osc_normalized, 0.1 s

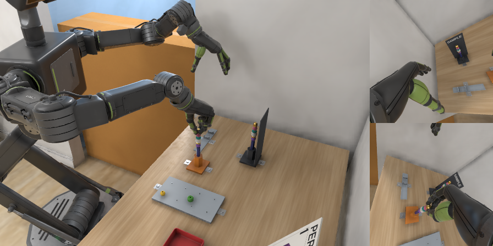R 581 -116 938, 1 0 -100, 78 62 1, 0, tips 14 39 124, 24 60 126, 6 49 123, -10 40 58, -21 40 53. L 597 107 1046, 0 0 -100, -100 0 0, 96, tips 15 12 123, 21 -106 124, 4 -106 125, -13 -107 122, -28 -104 102. Base. Camera 660 -936 1515, -12 82 -56, 99 14 -1

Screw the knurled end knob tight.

[0.002, 0.001, -0.002, -0.004, 0.005, -0.160, 1.00, 0.000, 0.000, 0.000, 0.000, 0.000, 0.000, 0.000, 0.000, 0.000, 0.001, 0.002, -0.006, -0.003, 0.006, -0.003, 0.000, 0.000, 0.000, 0.000, 0.000, 0.000, -1.00, 0.000, 0.000, 0.000, 0.000, 0.000, 0.000, 0.000, 0.000, 0.000, 0.000, 0.000, 0.000, 0.000, 0.000, 0.000, 0.000, 0.000, 0.000]
